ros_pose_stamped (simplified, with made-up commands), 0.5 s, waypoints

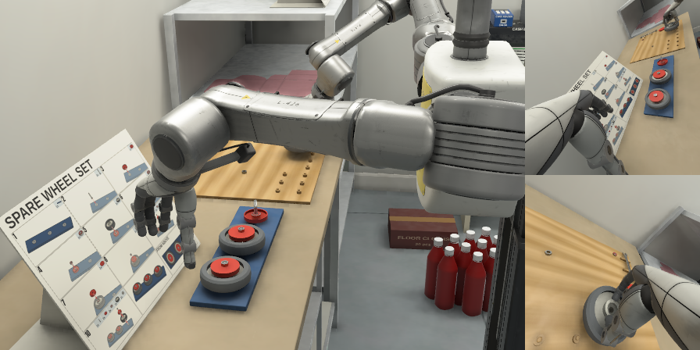R 447 -455 58, 1 -1 -100, 90 -44 1, 16, tips 16 28 122, 18 72 124, 7 48 68, -11 46 60. L 501 442 231, 0 0 -100, -71 70 0, 104, tips 9 10 133, 25 -112 135, 6 -113 135, -11 -113 131. Base. Camera 186 1227 708, 20 -89 -41, -98 -20 -4
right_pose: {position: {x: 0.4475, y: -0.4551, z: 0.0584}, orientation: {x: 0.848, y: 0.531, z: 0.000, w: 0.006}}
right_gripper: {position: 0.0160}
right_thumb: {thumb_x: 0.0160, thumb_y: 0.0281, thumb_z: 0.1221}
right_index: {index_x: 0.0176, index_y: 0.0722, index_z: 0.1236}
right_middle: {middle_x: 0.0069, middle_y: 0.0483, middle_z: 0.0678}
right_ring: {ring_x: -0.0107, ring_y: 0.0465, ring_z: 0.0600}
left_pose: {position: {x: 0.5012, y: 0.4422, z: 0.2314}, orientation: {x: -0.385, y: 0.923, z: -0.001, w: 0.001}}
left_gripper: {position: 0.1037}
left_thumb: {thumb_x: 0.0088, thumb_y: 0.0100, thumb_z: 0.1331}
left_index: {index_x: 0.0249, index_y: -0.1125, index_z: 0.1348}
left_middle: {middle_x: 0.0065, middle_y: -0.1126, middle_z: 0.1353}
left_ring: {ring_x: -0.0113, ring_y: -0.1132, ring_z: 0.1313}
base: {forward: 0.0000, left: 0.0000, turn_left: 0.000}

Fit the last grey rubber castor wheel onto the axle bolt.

right_pose: {position: {x: 0.4580, y: -0.3484, z: 0.0584}, orientation: {x: 0.816, y: 0.578, z: -0.007, w: 0.000}}
right_gripper: {position: 0.0004}
right_thumb: {thumb_x: 0.0170, thumb_y: 0.0413, thumb_z: 0.1188}
right_index: {index_x: 0.0198, index_y: 0.0588, index_z: 0.1184}
right_middle: {middle_x: 0.0069, middle_y: 0.0481, middle_z: 0.0676}
right_ring: {ring_x: -0.0107, ring_y: 0.0458, ring_z: 0.0601}
left_pose: {position: {x: 0.5011, y: 0.4424, z: 0.2312}, orientation: {x: -0.385, y: 0.923, z: -0.003, w: 0.000}}
base: {forward: 0.0000, left: -0.0002, turn_left: 0.000}
